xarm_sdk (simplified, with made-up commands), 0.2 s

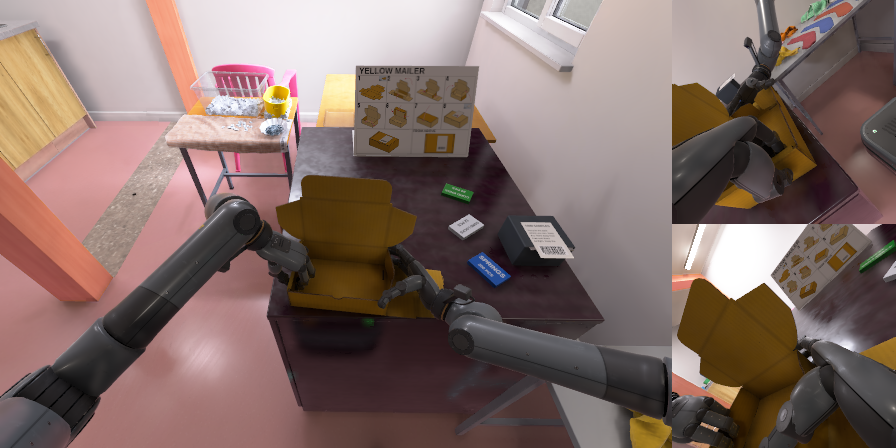R 516 -94 920, 13 98 -11, 98 -14 -11, 96, tips 18 -36 107, 32 129 106, 6 131 107, -20 131 104. L 502 101 902, 1 3 -100, 6 100 3, 3, tips 16 -41 121, 25 -60 123, 6 -62 122, -14 -43 56. Base. Head 0 46. Camera 125 2 1477, 70 0 -72, 0 -100 0
right.set_servo_cartesian([515.5, -93.6, 919.6, -135.1, -80.7, 37.1])
right.set_gripper_position(850)
right.move_thumb(17.7, -35.9, 107.0)
right.move_index(31.8, 129.3, 106.3)
right.move_middle(5.6, 131.2, 107.0)
right.move_ring(-20.5, 130.6, 104.0)
left.set_servo_cartesian([502.0, 101.1, 902.2, 178.3, 0.6, 176.7])
left.set_gripper_position(30)
left.move_thumb(16.4, -41.0, 120.6)
left.move_index(24.8, -60.4, 122.7)
left.move_middle(5.6, -61.5, 121.7)
left.move_ring(-13.6, -43.1, 56.5)
base.move(0.0, 0.0, 0.0)
head.move(0.0, 45.9)

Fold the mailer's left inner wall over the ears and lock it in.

right.set_servo_cartesian([518.2, -94.6, 919.0, -149.9, -82.2, 51.8])
right.move_thumb(1.7, -34.9, 105.0)
right.move_index(31.8, 128.1, 107.2)
right.move_middle(5.6, 131.2, 106.9)
right.move_ring(-20.2, 130.3, 104.5)
left.set_servo_cartesian([501.8, 99.8, 891.1, 177.8, -0.3, 176.7])
left.set_gripper_position(0)
left.move_thumb(20.8, -67.2, 107.2)
left.move_index(23.8, -49.2, 118.3)
left.move_middle(5.6, -52.0, 118.6)
left.move_ring(-13.5, -43.2, 56.5)
